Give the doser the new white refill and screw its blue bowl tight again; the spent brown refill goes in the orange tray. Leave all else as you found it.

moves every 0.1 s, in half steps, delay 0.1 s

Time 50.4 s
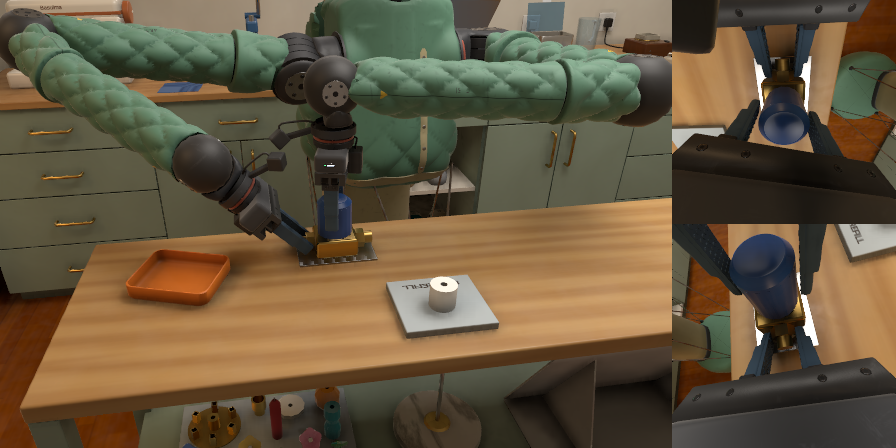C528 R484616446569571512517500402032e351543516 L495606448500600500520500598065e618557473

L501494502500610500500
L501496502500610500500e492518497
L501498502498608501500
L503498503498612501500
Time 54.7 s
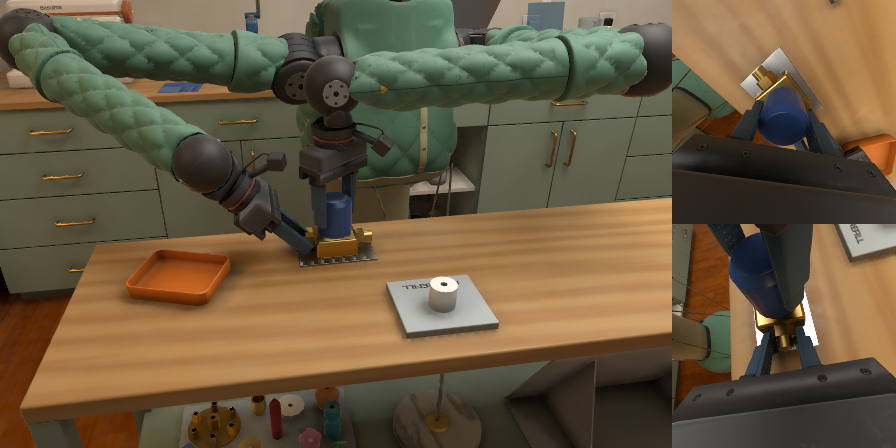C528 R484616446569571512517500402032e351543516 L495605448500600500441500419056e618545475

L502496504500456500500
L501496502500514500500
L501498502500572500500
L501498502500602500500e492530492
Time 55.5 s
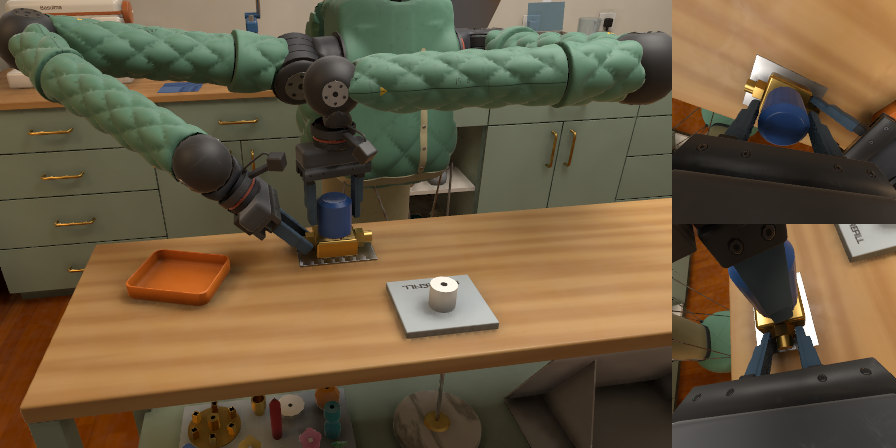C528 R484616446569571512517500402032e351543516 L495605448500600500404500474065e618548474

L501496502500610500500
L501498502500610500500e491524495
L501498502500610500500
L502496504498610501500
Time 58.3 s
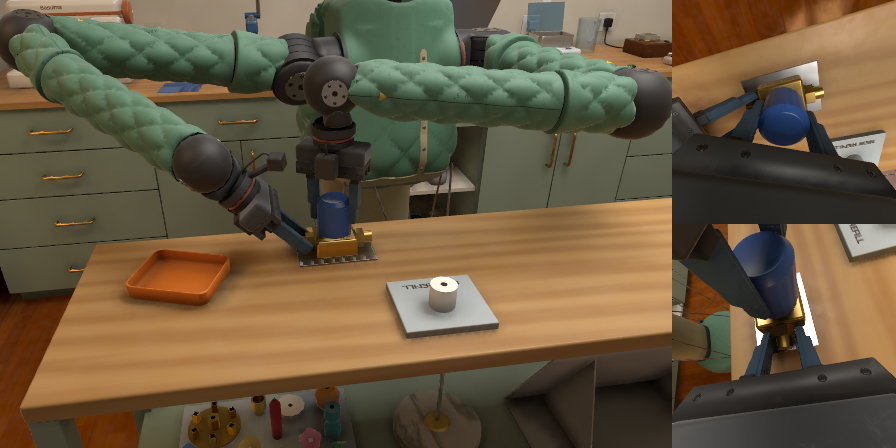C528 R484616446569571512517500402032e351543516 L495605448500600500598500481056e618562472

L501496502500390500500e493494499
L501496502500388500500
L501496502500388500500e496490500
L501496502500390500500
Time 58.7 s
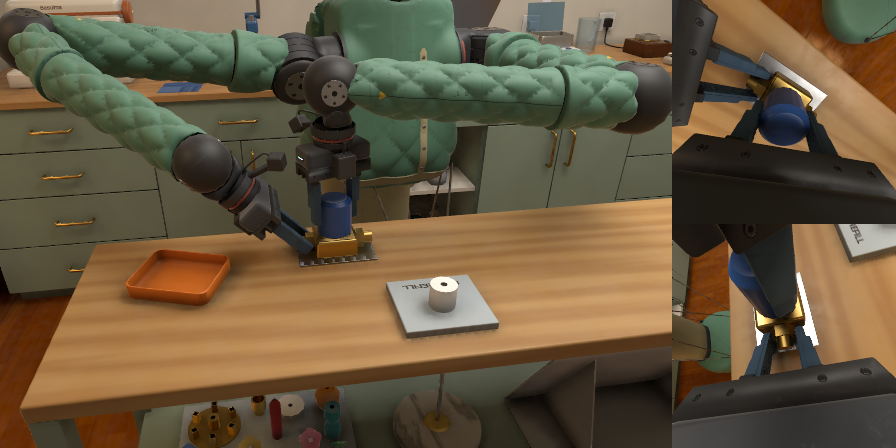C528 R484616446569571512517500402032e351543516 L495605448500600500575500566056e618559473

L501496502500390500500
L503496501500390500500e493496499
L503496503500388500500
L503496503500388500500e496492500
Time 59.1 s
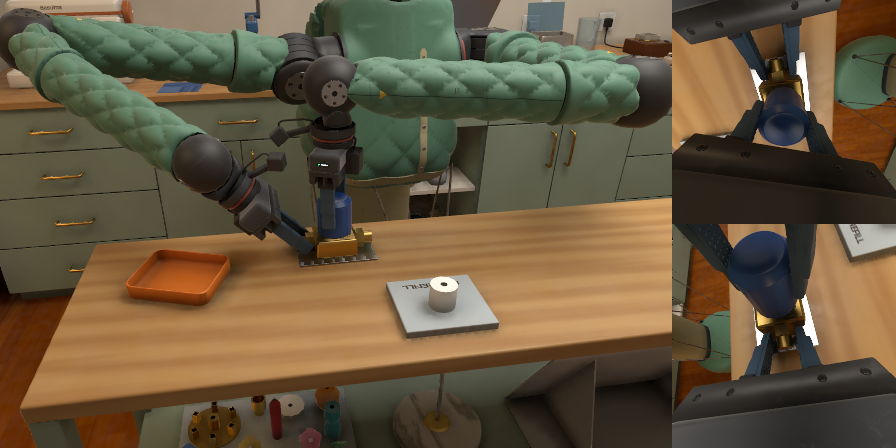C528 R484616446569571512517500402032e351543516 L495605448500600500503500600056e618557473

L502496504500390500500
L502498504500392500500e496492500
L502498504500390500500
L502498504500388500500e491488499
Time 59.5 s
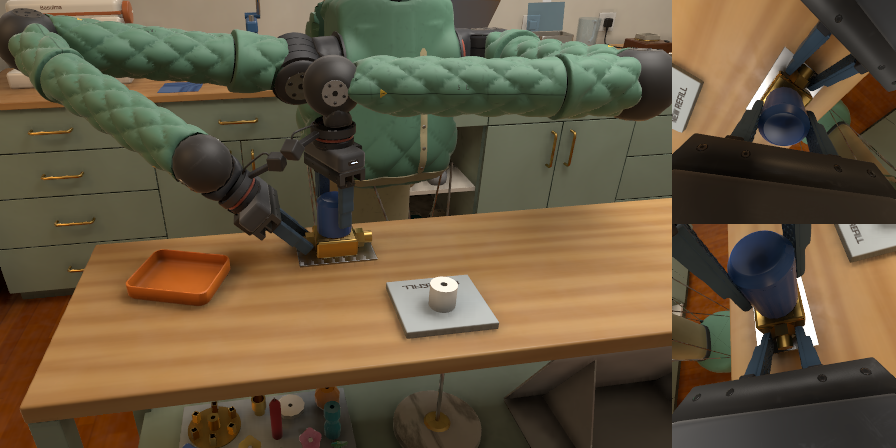C528 R484616446569571512517500402032e351543516 L495605448500600500430500571056e618554473

L502498504500388500500
L502498504500390500500
L502498504500390500500e494486501
L502498504500390500500
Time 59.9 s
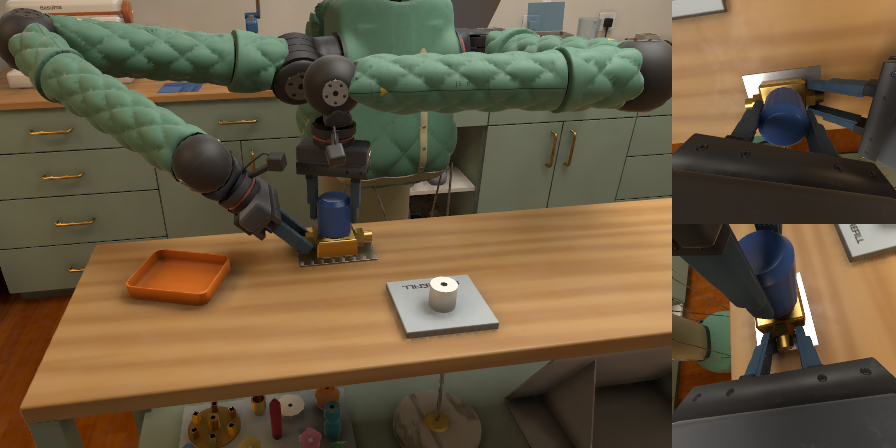C528 R484616446569571512517500402032e351543516 L495605448500600500400500507056e619551474

L502498504500390500500
L502498504500390500500e489484500
L502498504500390500500
L502498504500392500510
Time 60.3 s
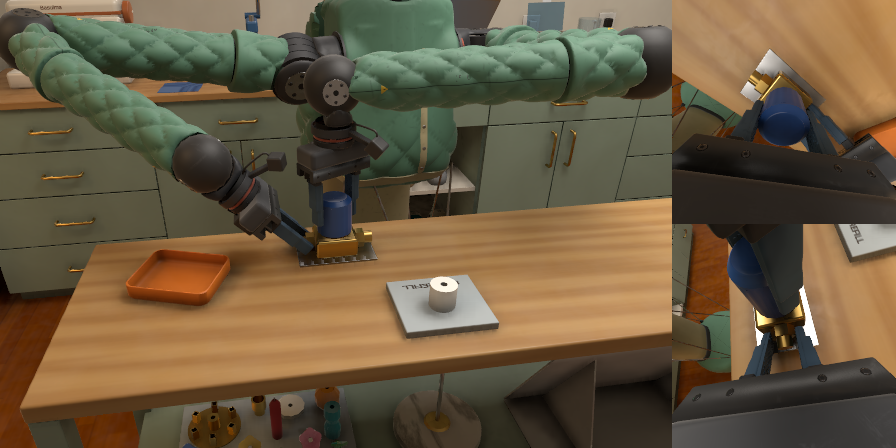C528 R484616446569571512517500402032e351543516 L495605448500600500426500433056e619546474

L502498504500416500509
L502498504500458500500
L501498502500516500500e492508497
L501496502500572500500
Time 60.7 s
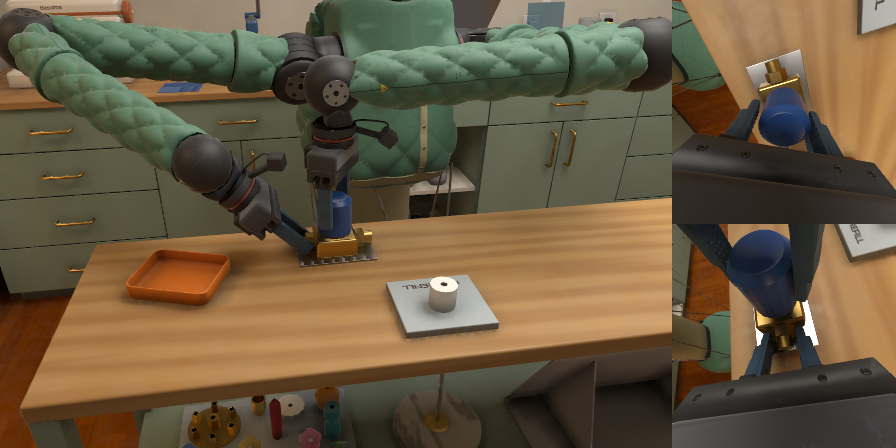C528 R484616446569571512517500402032e351543516 L495605448500600500460500408065e618543475

L501496502500604500500e491526493
L501496502500612500500
L501496502500612500500
L502498504500612500500e491528493
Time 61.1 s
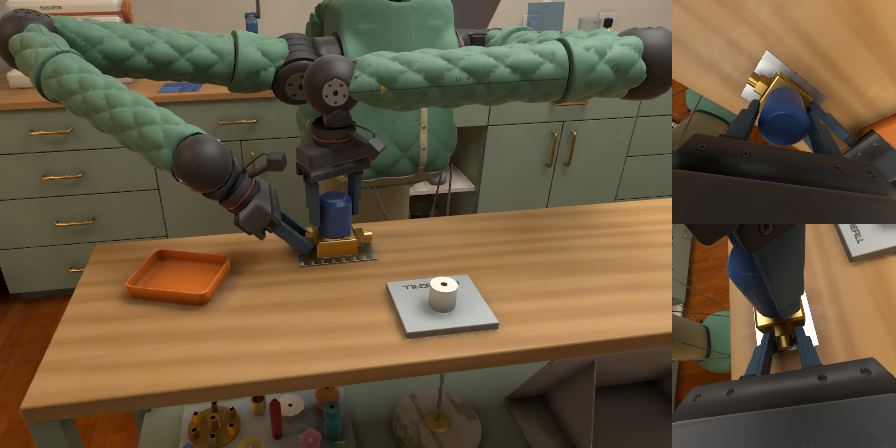C528 R484616446569571512517500402032e351543516 L495605448500600500407500463065e618548474

L502498504500612500500
L501496502500610500500
L501498502500608500500e491522495
L502498504500610500500
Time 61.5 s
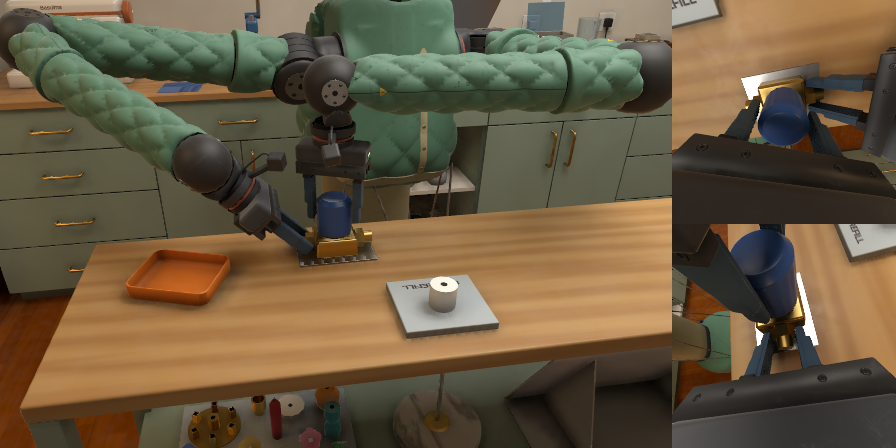C528 R484616446569571512517500402032e351543516 L495605448500600500406500533065e618552473

L502496504498612501500
L503496501500608500500e494522496
L503496501500610500500
L501498502500612500500e489518496
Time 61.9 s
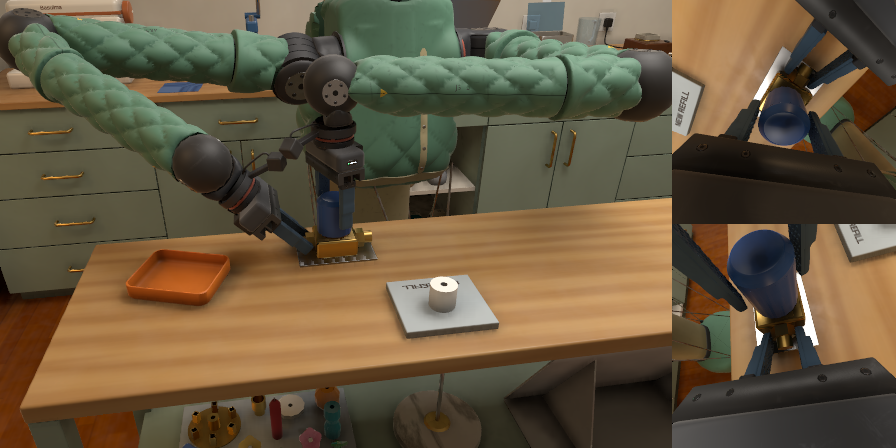C528 R484616446569571512517500402032e351543516 L495605448500600500459500591065e619555473

L502498504500610500500
L502496504500610500500
L501496502500612500500e492516497
L501498502498612501500
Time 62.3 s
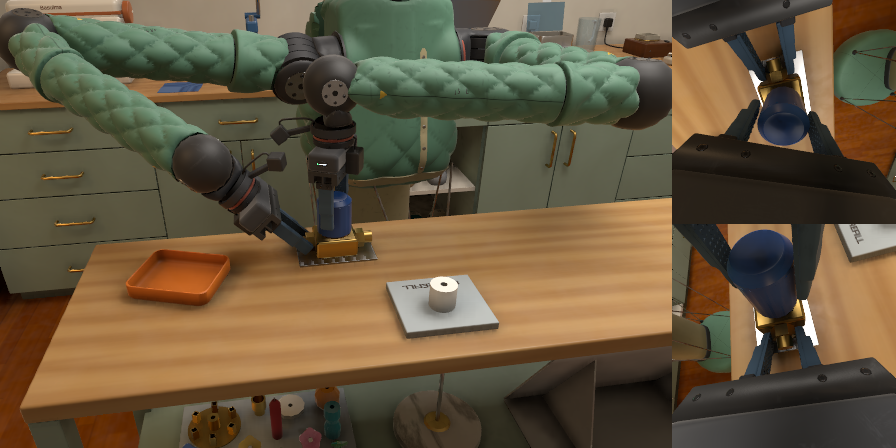C528 R484616446569571512517500402032e351543516 L495605448500600500548500588065e618559473

L501498502498612501500
L502498504500608500500e492518497
L502496504500612500500
L501496502500612500500e490510498
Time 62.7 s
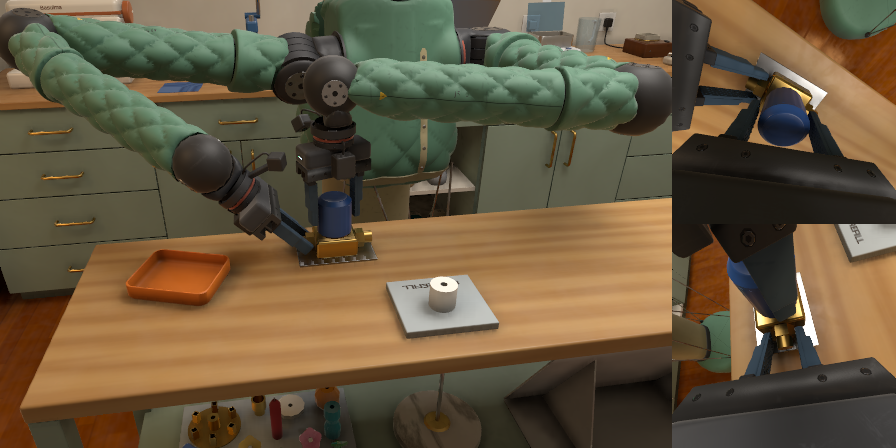C528 R484616446569571512517500402032e351543516 L495605449500600500597500525065e618561472

L501498502500610500500
L501496502500610500500
L501496502500584500500
L503498503500540500500
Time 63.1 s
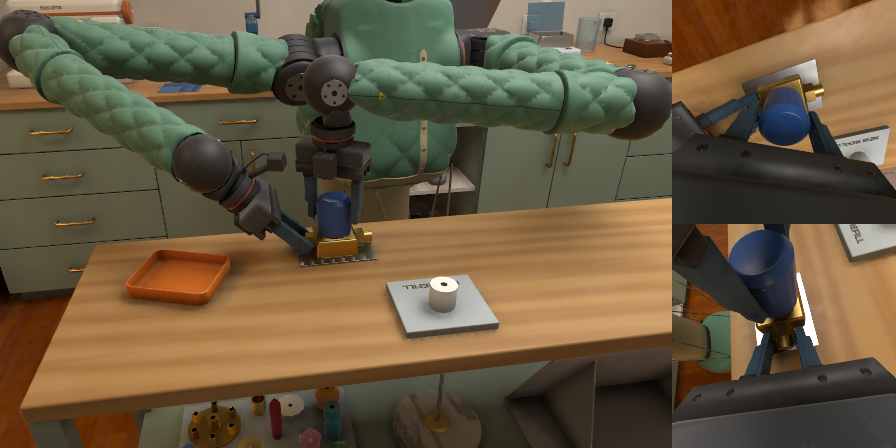C528 R484616446569571512517500402032e351544516 L495605448500600500591500458065e618563472

hold
L501496502
L501496502500498500479
L501496502500506500500e497500499
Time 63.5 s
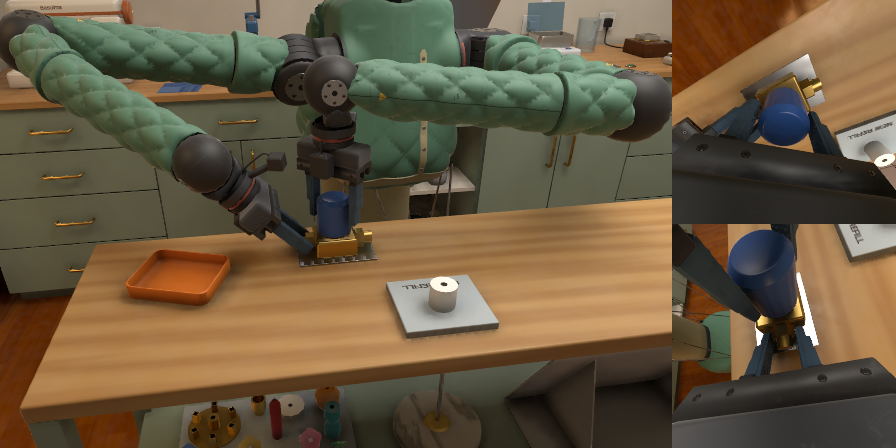C528 R484616446569571512517500402032e350544516 L495605448500600500586500449065e618563472

L502498504500514500500
L502498504498486501500
L502498504500436500500
L502498504500400500500e493500499
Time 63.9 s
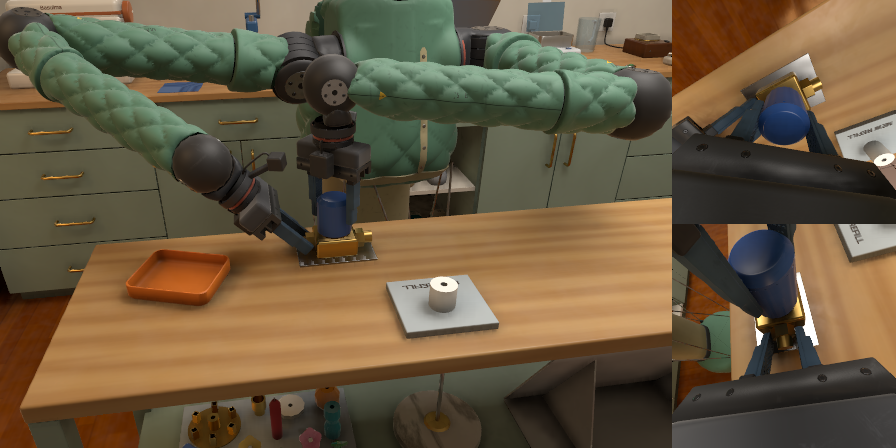C528 R484616446569571512517500402032e351543516 L495605448500600500593500464056e618562472

L502494504500390500500
L502492504500388500500e496490500
L502492504500388500500e496488500
L502492504500388500500e496490500
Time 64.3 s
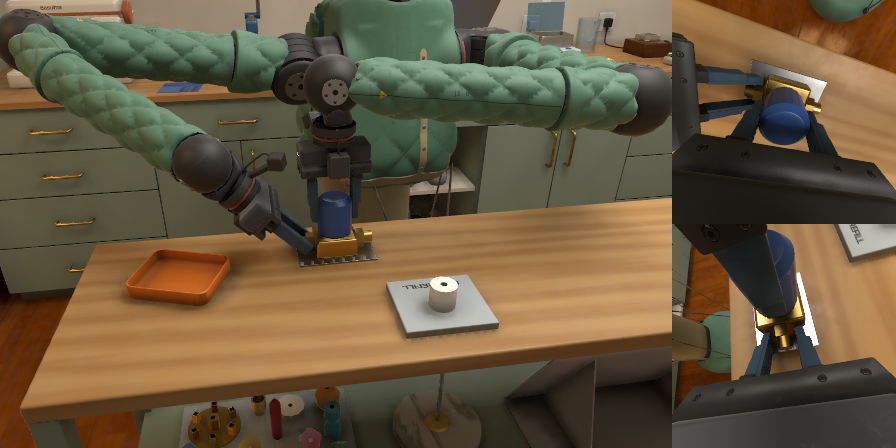C528 R484616446569571512517500402032e351543516 L495605448500600500591500542056e618560473

L502492504500388500500e496492500
L502492504500392500500
L501492502500392500500
L501492502500390500500
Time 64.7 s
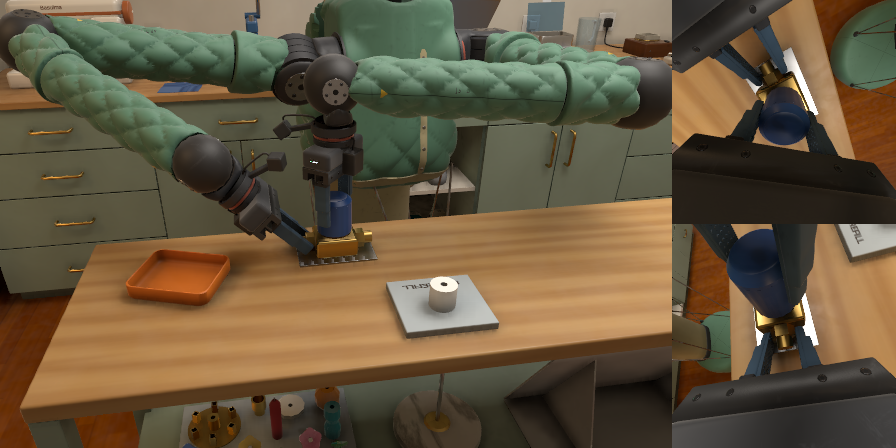C528 R484616446569571512518500402032e351543516 L495605448500600500531500595056e619558473

L501492502500388500500e491484499
L501492502500390500500
L501492502500390500500
L502492504500388500500
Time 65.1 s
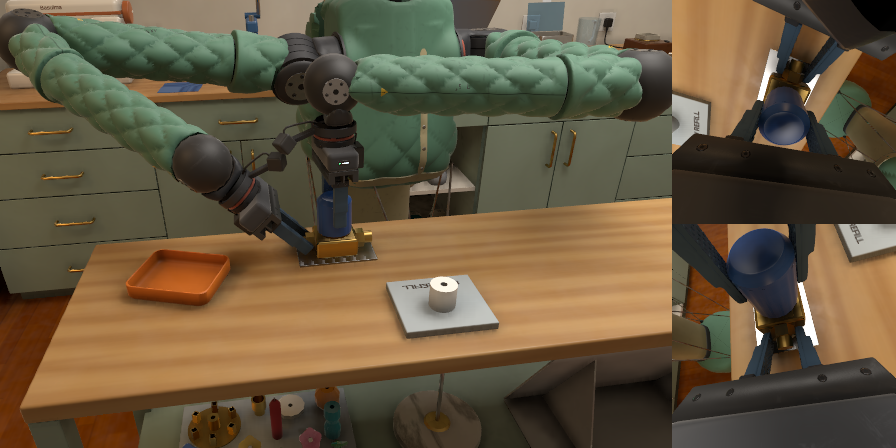C528 R484616446569571512517500402032e351543516 L495605448500600500462500592056e619555473

L502492504500388500500e491486499
L501492502500390500500e494482501
L501492502500390500500e494484501
L501492502500390500500e487486499
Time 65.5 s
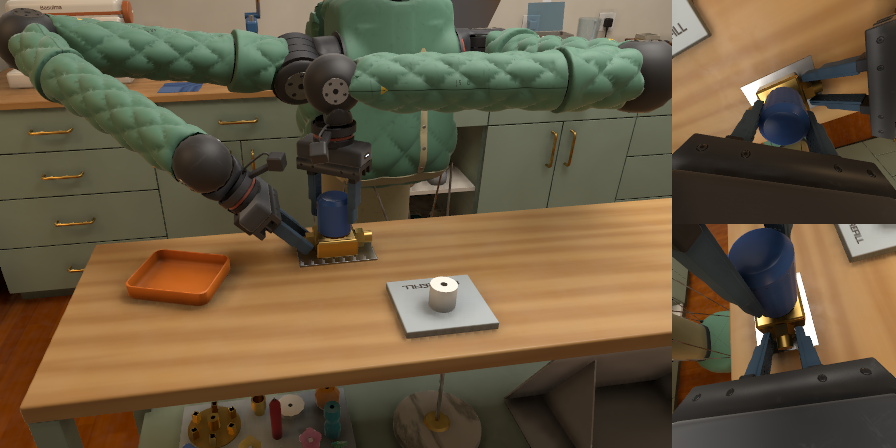C528 R484616446569571512517500402032e351543516 L495605448500600500403500526056e619550474

L501492502500388500500e489484500
L501492502500388500500e489484500
L502492504500390500500e492482501
L502494504500388500500e492482501
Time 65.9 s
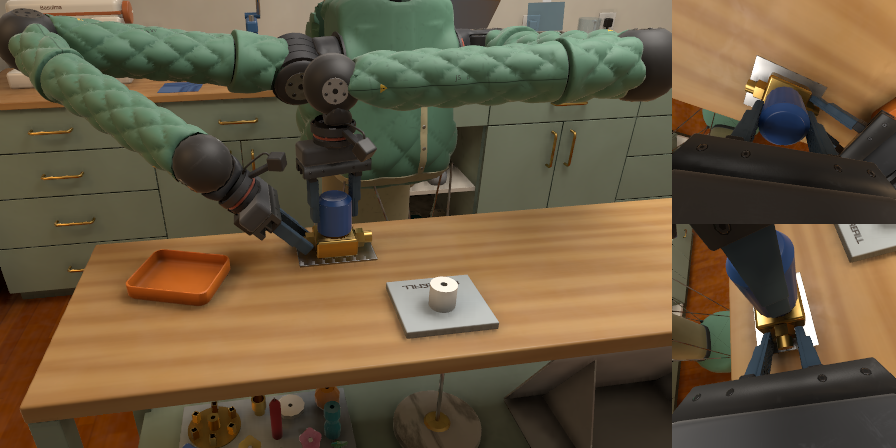C528 R484616446569571512517500402032e351543516 L495604448500600500411500455056e618547474

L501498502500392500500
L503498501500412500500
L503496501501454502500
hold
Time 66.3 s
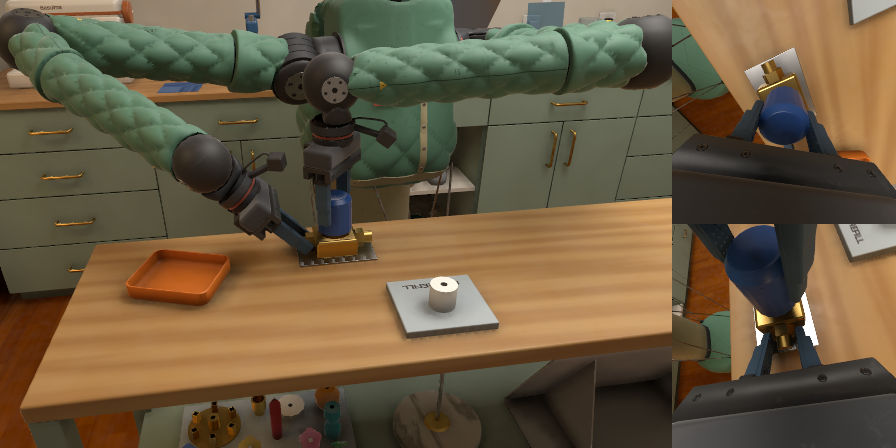C528 R484616446569571512517500402032e351543516 L495604448500600500461500408056e618543475

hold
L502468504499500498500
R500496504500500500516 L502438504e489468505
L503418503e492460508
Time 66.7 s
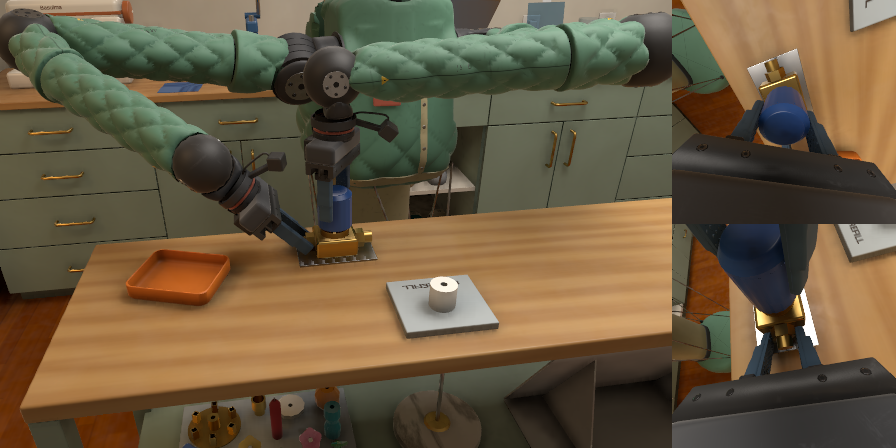C528 R484616446569571512517500402032e351543516 L495598448500600500462500407056e618539476

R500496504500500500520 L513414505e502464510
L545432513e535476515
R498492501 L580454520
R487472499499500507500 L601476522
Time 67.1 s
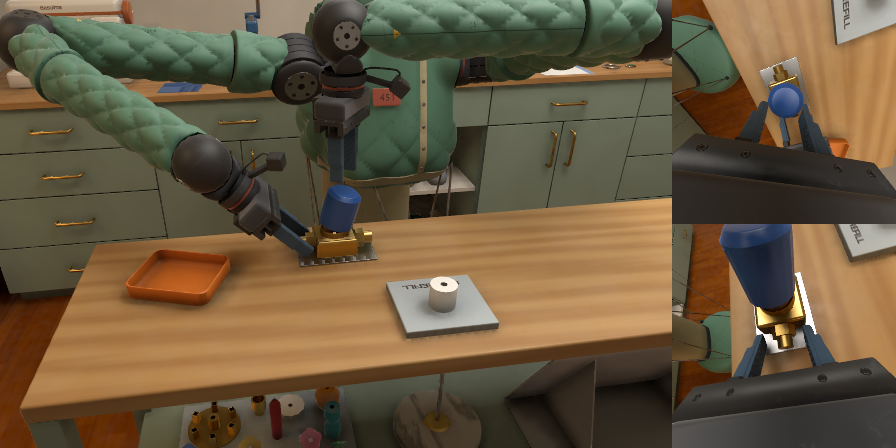C528 R483616446570571512517500402052e351543516 L501585450500600500462500408044e622532479

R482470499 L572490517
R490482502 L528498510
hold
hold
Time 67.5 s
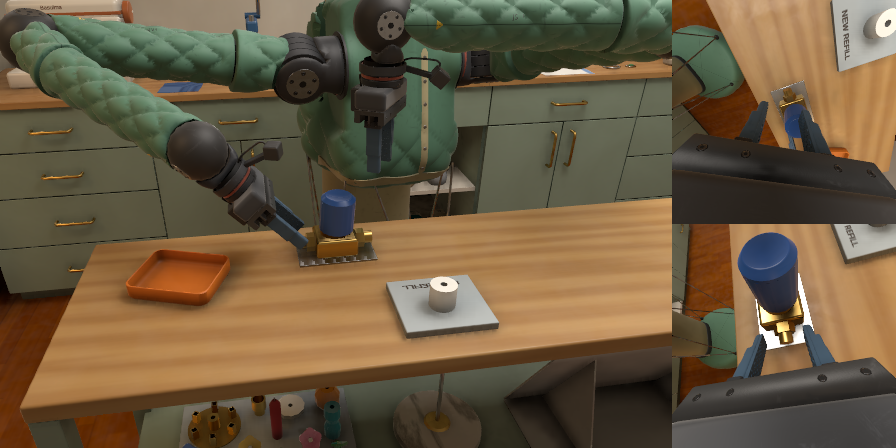C528 R481612446567573512517500401052e349544519 L512584452500600500462500408044e635532483

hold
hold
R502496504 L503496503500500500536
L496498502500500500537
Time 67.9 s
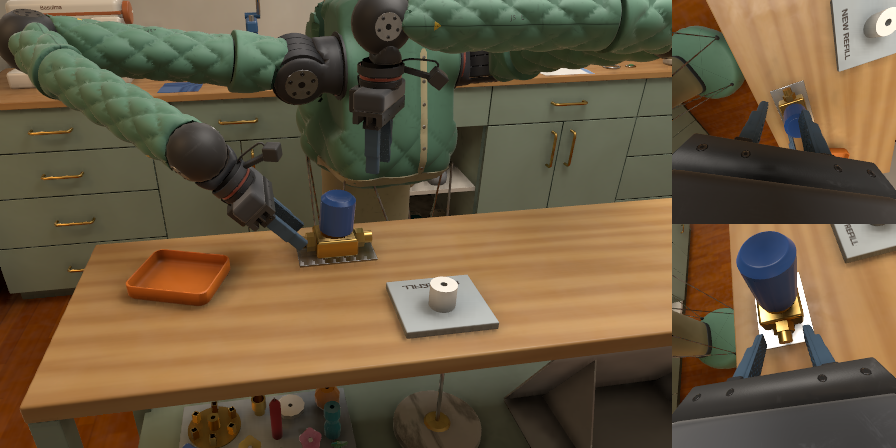C528 R481612446567573512517500402052e350544518 L513584452500600500462500408044e635532483

L477504497
L457510490498500501517
L435518486
L428528483500500500492
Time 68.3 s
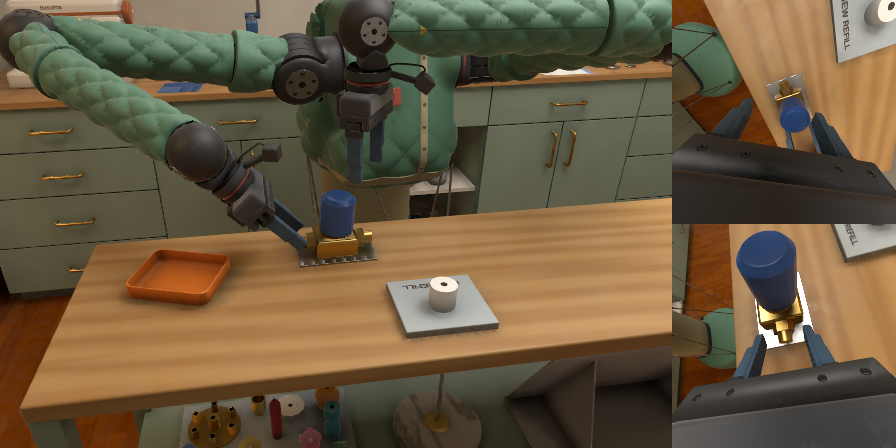C528 R481612446567573512517500402052e349544518 L504586450500600500462500408082e627533480

L447552488
L474568496500500500495e466538482
L494564501
L499546503
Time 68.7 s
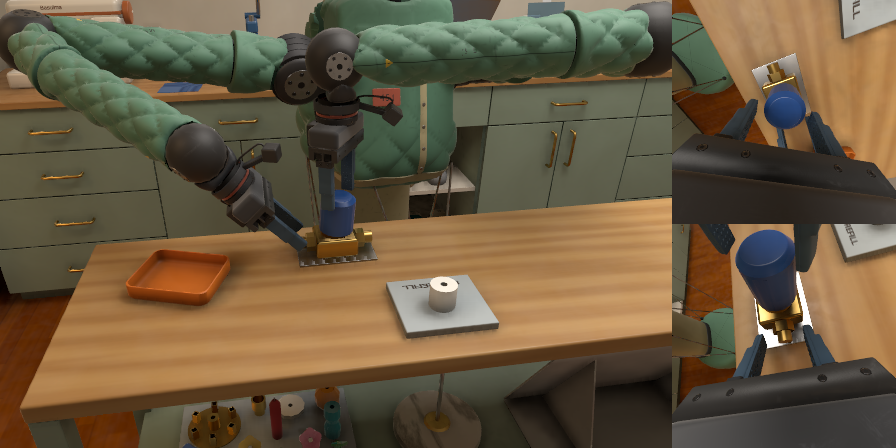C528 R481613446567573512517500402052e350543518 L496597448501600500462501407071e619538476

L502528504499500503500
L501514502
hold
hold
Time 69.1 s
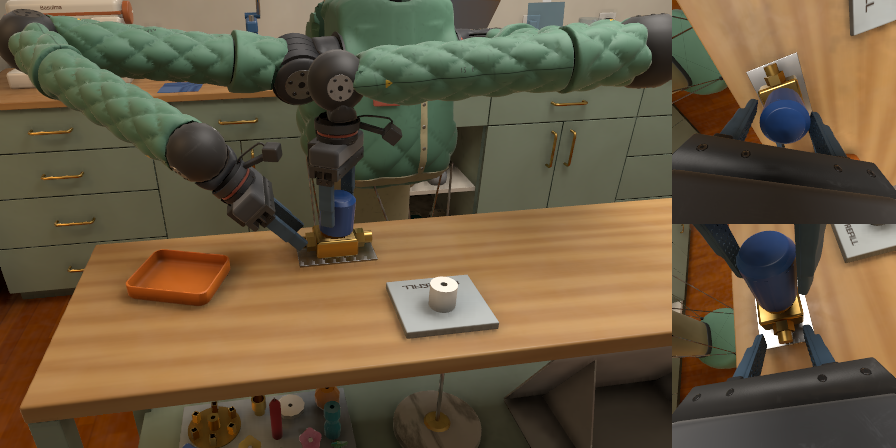C528 R481612446567573512517500402052e349544518 L496603448500600500462500408071e620542475

L502496504500500500473
hold
hold
hold
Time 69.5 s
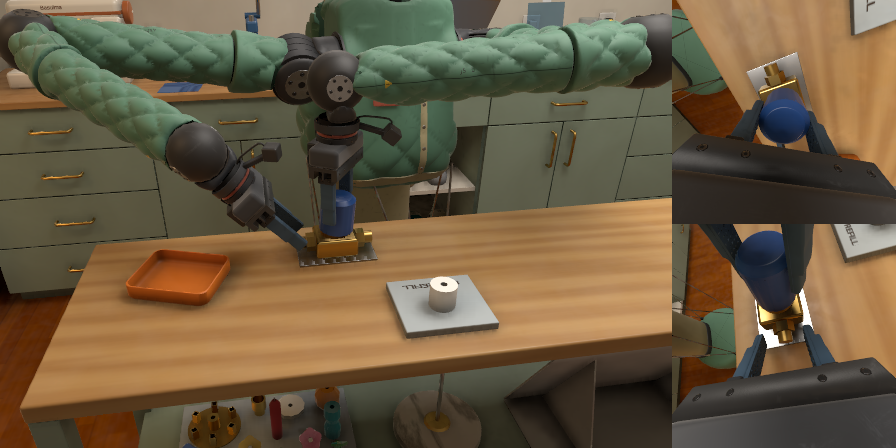C528 R481612446567573512517500402052e349544518 L496603448500600500462500408056e620542475

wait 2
L501468502
R499492503499500503500 L501438502
R488472503498500510500 L502418504
R481452502496500521504 L511416506
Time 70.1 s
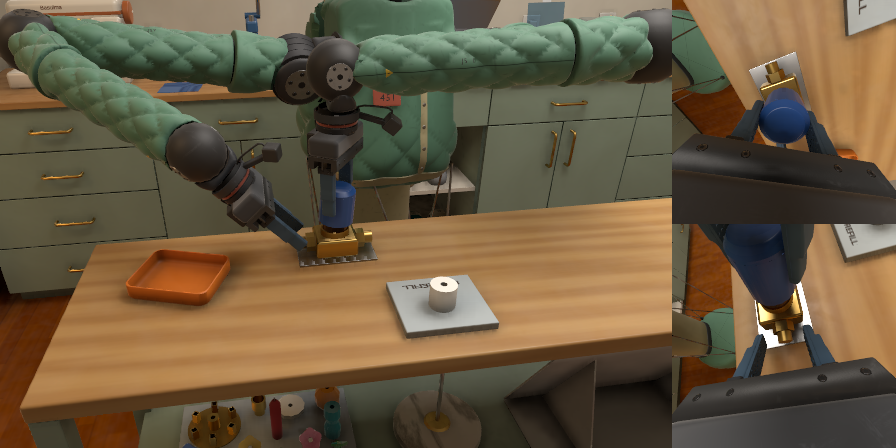C528 R481612446567573512517500402052e350543518 L496597448500600500462500408056e619539476

R486436502493500535500e529414487 L543430514e530470515
R499428503493500549506e548390471 L580452520e564480523
R518436506491500554500e569378453 L604476525e586498528
R536450508491500554500e587378439 L611492526e591510530
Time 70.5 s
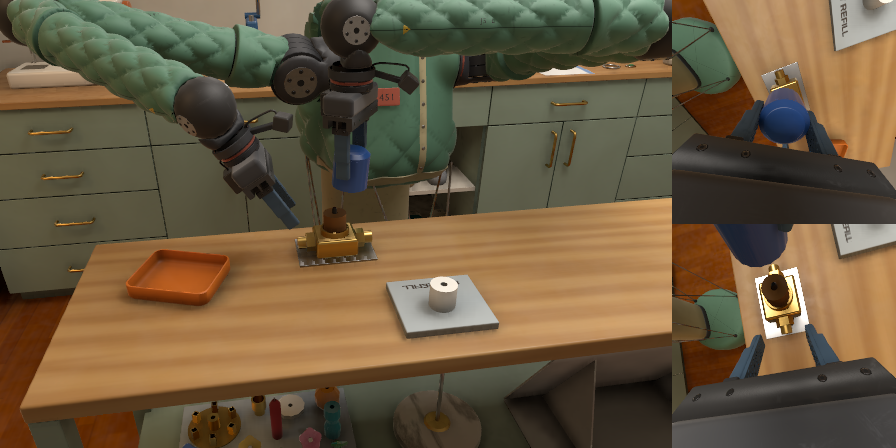C528 R478600446548587508517500401058e355527517 L504584450500600500462500408056e628532480

R555466511492500551500e602394419 L610498527e592512537
R569480514492500547500e612416406 L610498527
R565490514492500538500e601440415 L608496528
R549494512496500526500e582456439 L601496527
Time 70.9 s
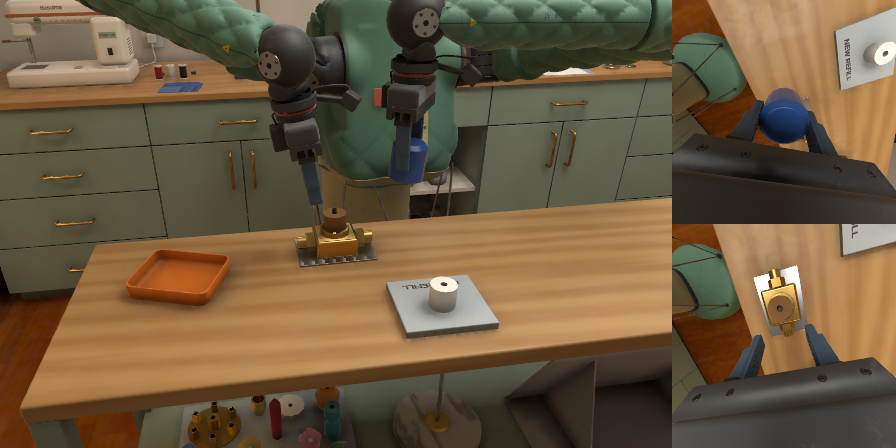C528 R489593447512599502517500401058e375504503 L528583455499600500462500408056e649533489

R524502509498500512500 L579498523
R507510506 L557496517
L528496510
R498502501500500500500
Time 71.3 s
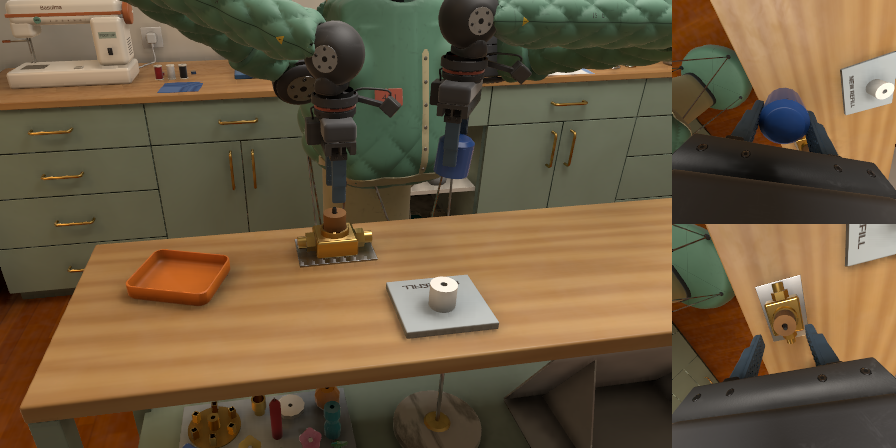C528 R495594449500600500517500401058e385498496 L545583460499600500462500408056e664535498

hold
hold
hold
hold
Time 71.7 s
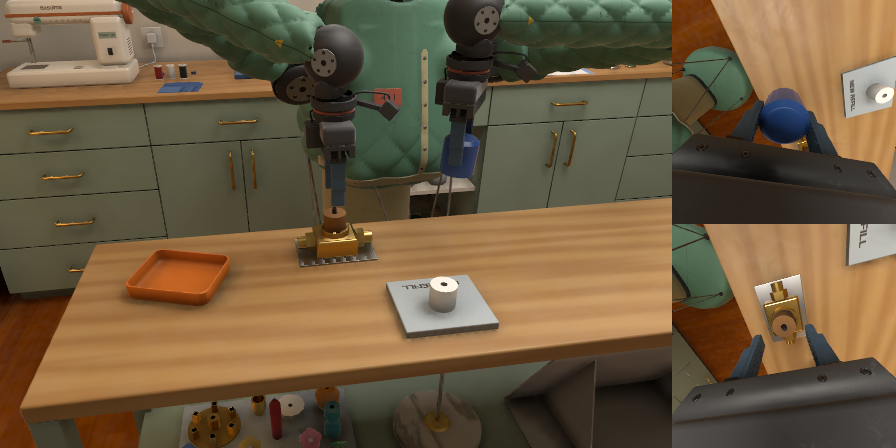C528 R495595448500600500517500401058e386498496 L546583460500600500462500407056e666535499

R502496504
R501494506
hold
hold
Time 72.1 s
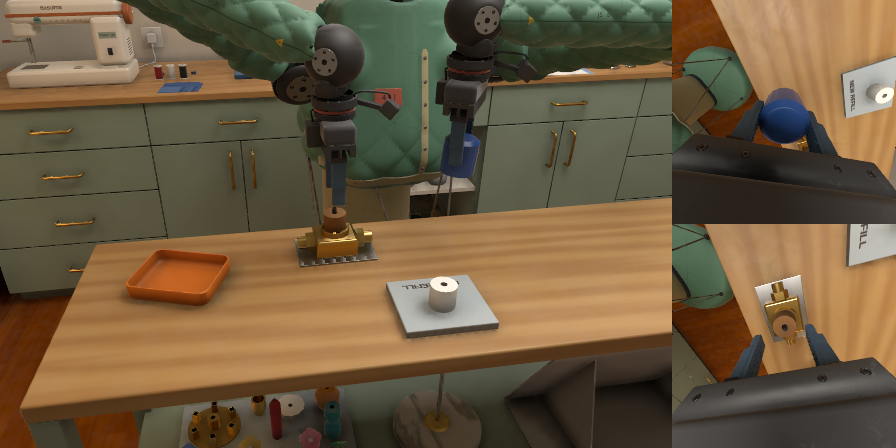C528 R495594449500600500517500401058e385498496 L546583460500600500462500408056e666535499

hold
R500522500500500500497
R500548500
R500558500
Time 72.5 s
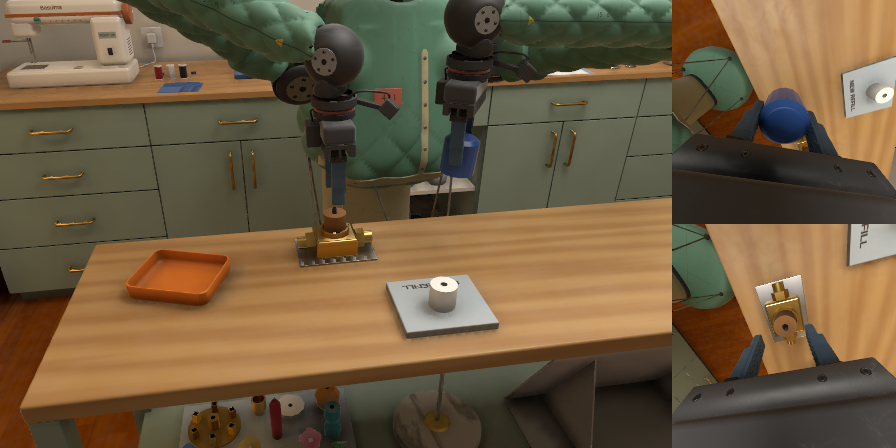C528 R495598449500600500517500401057e386499494 L546583460500600500462500408056e666535499

R501550502498500501493
R501530502
R502514504
hold
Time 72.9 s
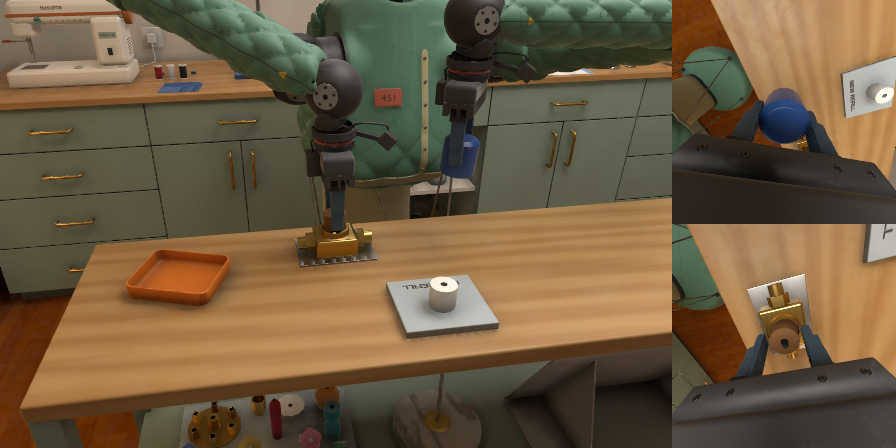C528 R495607449500600500517500401048e388500491 L546583460500600500462500408056e666535499

hold
R501496502500500500482
hold
hold
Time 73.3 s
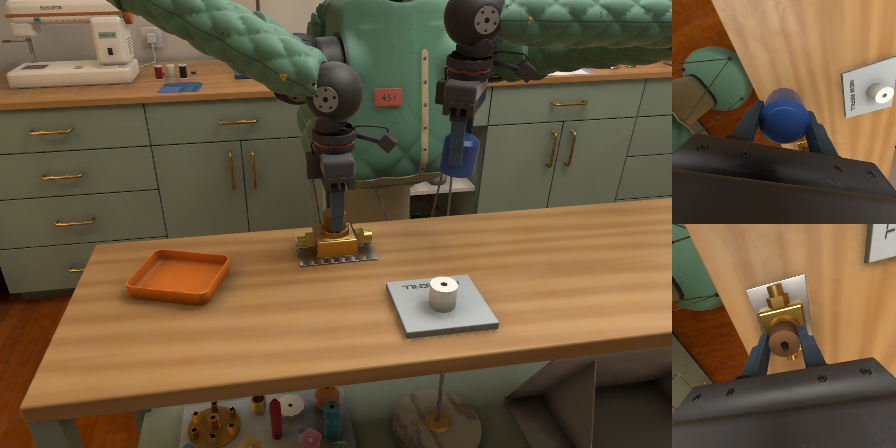C528 R495608449500600500517500401037e388501491 L546583460500600500462500408056e666535499

hold
hold
R501498502500500500490
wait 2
R502468504
R501436502
R500408500
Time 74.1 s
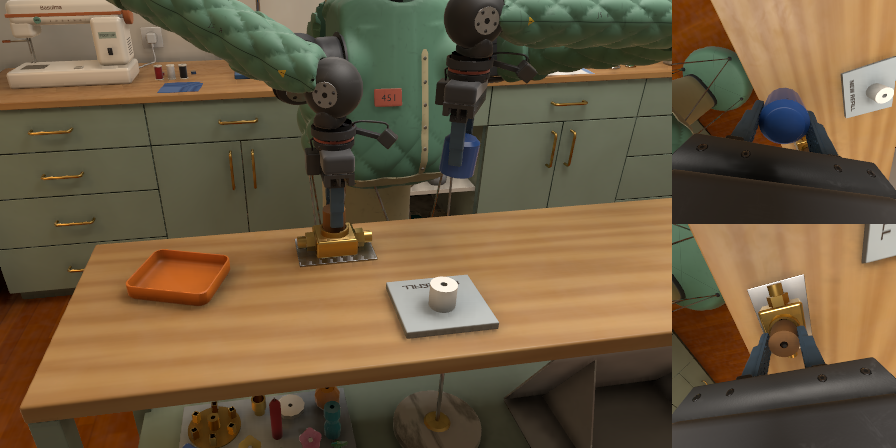C528 R495604449500600500517500401037e387500492 L546583460500600500462500408056e666535499

R490408498
R456438484
R419480469e439552526
R399506456
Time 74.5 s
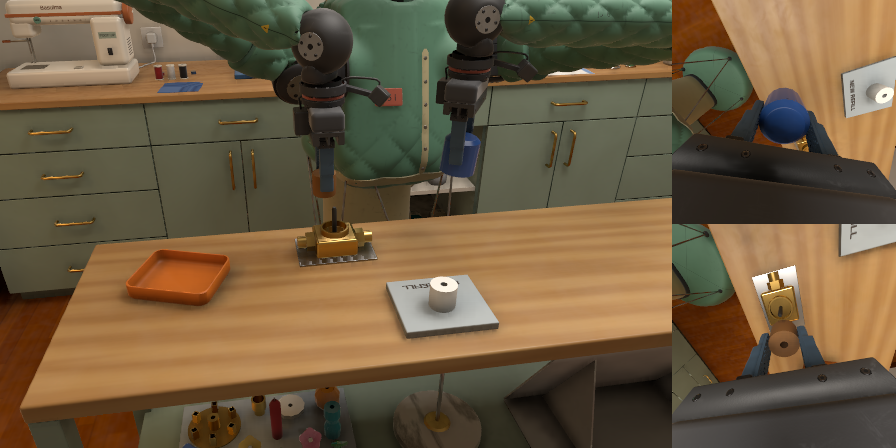C528 R489589446500600500517500401037e381498500 L547583460500600500462500408056e666535499

R394520456
R394522456
R398520459
R397520457
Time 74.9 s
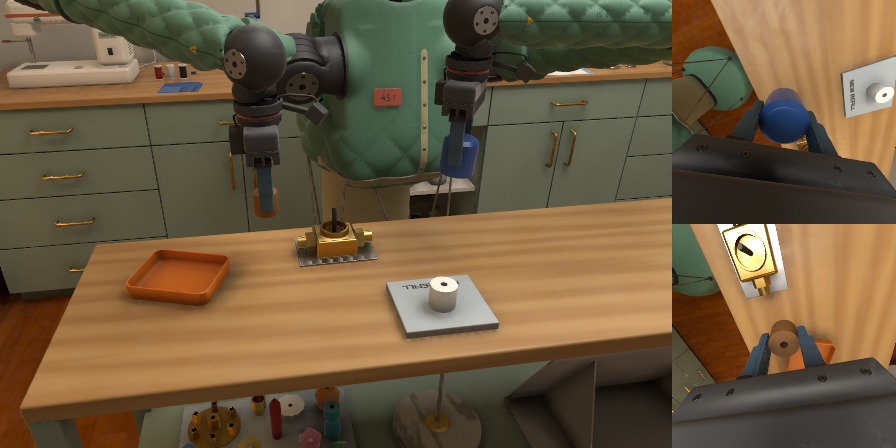C528 R466593436501600500517500401037e366514507 L546583460500600500462500408056e666535499

R397524457
R399530458e462570518
R407534461
R426534471
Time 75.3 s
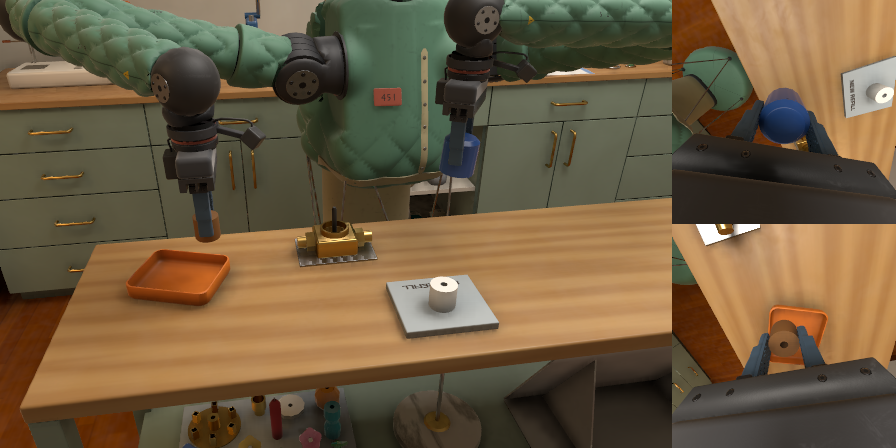C528 R442601426501600500517500401037e353534516 L546583460500600500462500408056e666535499

R453528481
R477514492
hold
hold
